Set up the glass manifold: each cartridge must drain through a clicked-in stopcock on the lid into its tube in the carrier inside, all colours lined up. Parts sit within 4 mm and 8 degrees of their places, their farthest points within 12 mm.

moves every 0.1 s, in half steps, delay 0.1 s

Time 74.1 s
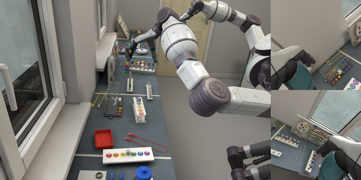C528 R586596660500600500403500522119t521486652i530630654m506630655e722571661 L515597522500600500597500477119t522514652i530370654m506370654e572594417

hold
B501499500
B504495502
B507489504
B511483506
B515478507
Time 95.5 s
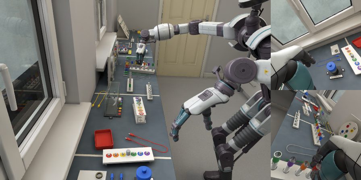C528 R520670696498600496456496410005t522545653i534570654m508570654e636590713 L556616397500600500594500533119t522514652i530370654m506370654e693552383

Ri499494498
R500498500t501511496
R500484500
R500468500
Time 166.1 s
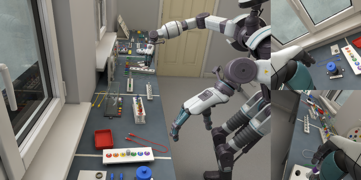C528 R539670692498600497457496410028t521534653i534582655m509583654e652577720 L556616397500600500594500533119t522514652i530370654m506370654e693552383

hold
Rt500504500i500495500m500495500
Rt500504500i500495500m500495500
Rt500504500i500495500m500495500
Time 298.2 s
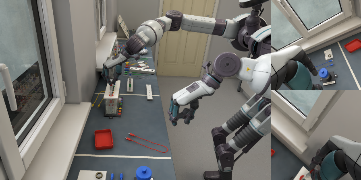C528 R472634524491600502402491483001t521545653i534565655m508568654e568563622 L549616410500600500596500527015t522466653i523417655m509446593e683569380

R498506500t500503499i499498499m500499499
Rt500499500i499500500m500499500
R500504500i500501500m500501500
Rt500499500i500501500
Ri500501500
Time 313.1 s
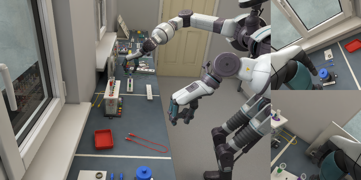C528 R499658622490599506401489508030t521532653i533583654m509583655e607570695 L548616410500600500596500527015t522466653i523417655m509446593e683569380

R507532528
R502522512
hold
R500504498
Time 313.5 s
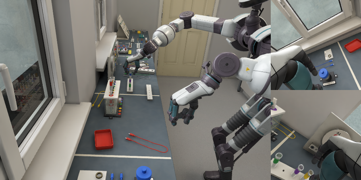C528 R500664627490599506401489508030t521532653i533583654m509583655e611574698 L548616410500600500596500527015t522466653i523417655m509446593e683568380

hold
R500502500
hold
hold
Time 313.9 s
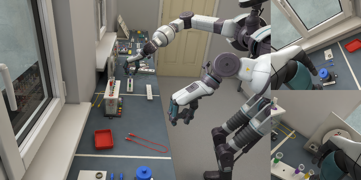C528 R500665627490599506401489508030t521532653i533583654m509583655e611574698 L548616410500600500596500527015t522466653i523417655m509446593e683568380

R498510500502498498500
R498520502
R500530502
R500532502e494510496
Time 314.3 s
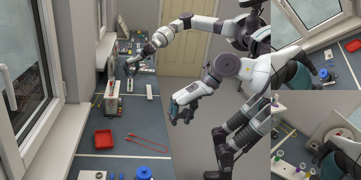C528 R500667627491599507401490507030t521532653i533583654m509583655e610575697 L548616410500600500596500527015t522466653i523417655m509446593e683568380

R500530500
R500524500
R500510500
hold
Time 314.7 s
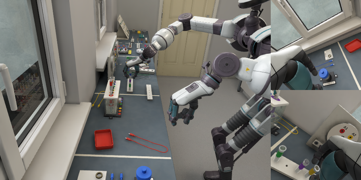C528 R500673627491599507401490507030t521532653i533583654m509583655e609577697 L548616410500600500596500527015t522466653i523417655m509446593e683569380

hold
Rt501502500i500499500m500498500
Rt501506500i500495500m500494500
hold
Rt500505500i500495500m500494500
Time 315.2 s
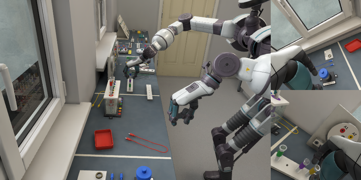C528 R500673627491599507401490507026t521535653i533582655m509580655e609578697 L548616410500600500596500527015t522466653i523417655m509446593e683569380

Rt500504500i500495500m500494500
Rt500504500i500495500m500494500
Rt500504500i500495500m500494500
Rt499504500i500495500m500494500
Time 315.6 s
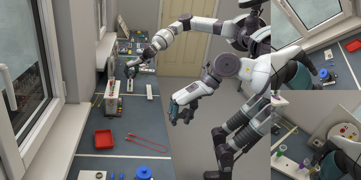C528 R500673627491599507401490507013t522541653i533575655m509573655e609578697 L548616410500600500596500527015t522466653i523417655m509446593e683569380

Rt499504500i500495500m500494500
Rt499500500i500494500m500499499
Rt500503499i500499499m500498498
Rt501509497i499498498m500496497
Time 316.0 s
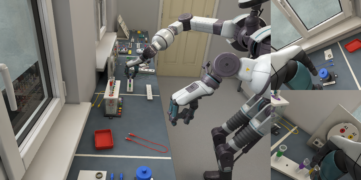C528 R500673627491599507401490507006t521542654i534570655m509568655e609578697 L548616410500600500596500527015t522466653i523417655m509446593e683569380

Rt502512496i499498498m500495498
Rt501510497
Rt501508498i499495499
hold
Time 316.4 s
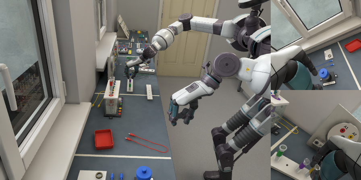C528 R500673627491599507401490507004t522545653i534571654m509567654e609578697 L548616410500600500596500527015t522466653i523417655m509446593e683569380

hold
hold
R498482500
R498460498
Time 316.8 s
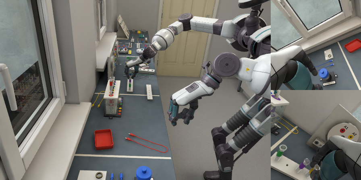C528 R500673627491599507401490507004t522544653i534570655m509567654e609578697 L548616410500600500596500527015t522466653i523417655m509446593e683569380

R498430496t501509497i499495498e506462506
R498410488m500497499e506452504
R489394464e490446488
R481396435t500508498e469446469
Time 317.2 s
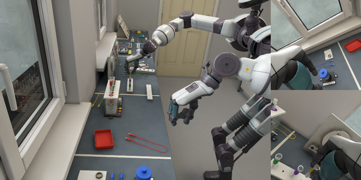C528 R499660627490599506401490507004t522545653i534570655m509567654e610571698 L548616410500600500596500527015t522466653i523417655m509446593e683569380

R472416405e446458448
R463432385e431466429
R461448375t501509497e427474419
R459448374e428474411
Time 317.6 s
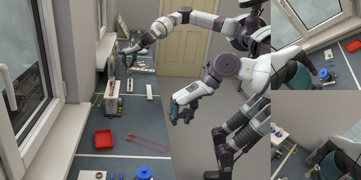C528 R494642609491599506401490507004t522545653i534570654m509567655e600562688 L548616410500600500596500527015t522466653i523417655m509446593e683569380

R463454375e432478407
R463450375t501508498e436474400
R463454375e440480396
R461458373500500502500e446484394
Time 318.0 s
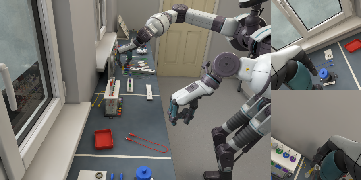C528 R486632583491599507401491507004t522545653i534570654m509567655e586557668 L548616410500600500596500527015t522466653i523417655m509446593e683569380

R463466375e450490390
R465478381t501509497e456494390
R468486395t501510497m499496498e466500403
R472490411t501511497i499494498m499495498e472504413
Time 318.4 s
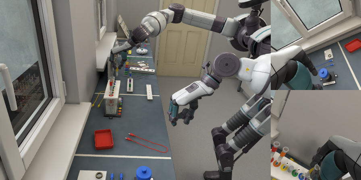C528 R478624556491599507401491507004t522545653i534570654m509567655e575554645 L548616410500600500596500527015t522466653i523417655m509446593e683569380

R479506433t501512497e481510435
R486516451t501510497m500497498
R493524476t501508498m500498499
R498522492t501507498i498495498
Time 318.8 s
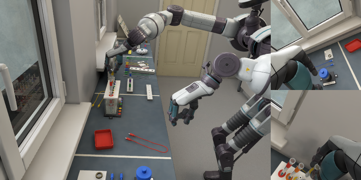C528 R473625541491599507401491507002t522546653i534570655m509566654e570556630 L548616410500600500596500527015t522466653i523417655m509446593e683569380

R498514502
hold
hold
R502500500
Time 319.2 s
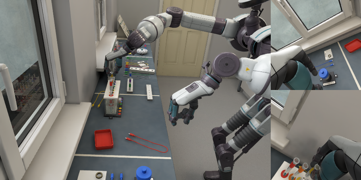C528 R472628540491599507401490507003t522545653i533571655m509566654e569558629 L548616410500600500596500527015t522466653i523417655m509446593e683569380

hold
R500502502498502498500
R500504502496502496500
R502508502496502496500
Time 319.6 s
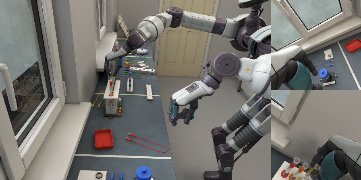C528 R473628540491599506401490508003t522545653i533571655m509566654e570558629 L548616410500600500596500527015t522466653i523417655m509446593e683569380

R502512502
R500514502500500498500
R500514502
R500516500
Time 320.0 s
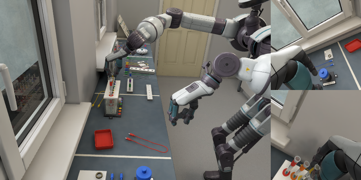C528 R473630540493600504401493509003t522545653i533571655m509566654e569560630 L548616410500600500596500527015t522466653i523417655m509446593e683569380

R500520500
R500524500t500508497i499494498e498504494
R500528502t500509497i499493498e498508496
R498524500t501511497
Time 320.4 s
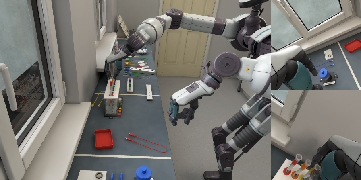C528 R473633540493600504401493509003t522545653i533571654m509566654e569561629 L548616410500600500596500527015t522466653i523417655m509446593e683569380

Rt501511497i499492498m500497499
Ri498492497
hold
R500514500
R500510500
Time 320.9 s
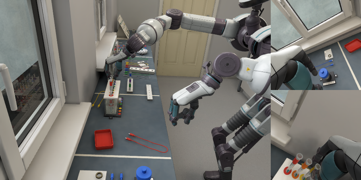C528 R473634540493600504401492509001t521546652i534571654m509565654e569562629 L549616410500600500596500527015t522466653i523417655m509446593e683569380

R500504500t501507498i499494498m500498499
Rt500503499i500498499m500499499
Rt500499500i500501500m500501500
R500504500
